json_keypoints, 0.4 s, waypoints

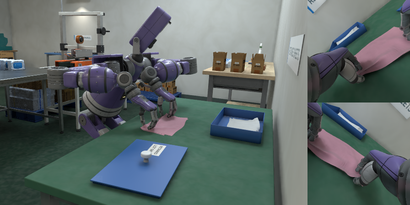R 435 -332 17, 5 1 -100, 99 13 6, 19, tips 15 26 125, 21 61 125, 4 59 125, -12 60 122. L 419 -142 17, 5 1 -100, -99 -13 -5, 20, tips 15 -24 125, 21 -58 126, 4 -61 125, -12 -60 122. Base. Camera 1013 -1239 386, -51 83 -24, 85 53 3
{"right": {"points": [428.9, -332.8, 136.5, 416.0, -334.3, 15.6, 454.9, -329.3, 17.8], "thumb": [14.6, 25.8, 125.2], "index": [21.0, 60.6, 125.4], "middle": [3.9, 59.5, 125.4], "ring": [-12.3, 60.3, 121.7]}, "left": {"points": [412.9, -142.3, 136.6, 399.2, -144.2, 15.8, 439.1, -139.0, 17.9], "thumb": [14.5, -24.0, 125.4], "index": [20.6, -57.6, 125.5], "middle": [4.1, -61.0, 125.1], "ring": [-12.4, -60.2, 121.6]}, "base": [0.0, 0.0, 0.000]}

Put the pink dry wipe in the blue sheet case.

{"right": {"points": [435.9, -332.8, 133.5, 432.4, -333.2, 13.0, 453.6, -330.5, 14.3], "thumb": [14.7, 36.8, 124.3], "index": [21.0, 52.5, 125.5], "middle": [3.9, 51.3, 125.5], "ring": [-12.3, 52.1, 121.8]}, "left": {"points": [418.9, -140.8, 133.2, 417.1, -141.1, 12.8, 438.4, -138.3, 14.4], "thumb": [14.5, -36.0, 124.2], "index": [20.7, -48.7, 124.8], "middle": [4.1, -52.9, 125.2], "ring": [-12.4, -52.1, 121.7]}, "base": [-0.6, -0.2, 0.000]}
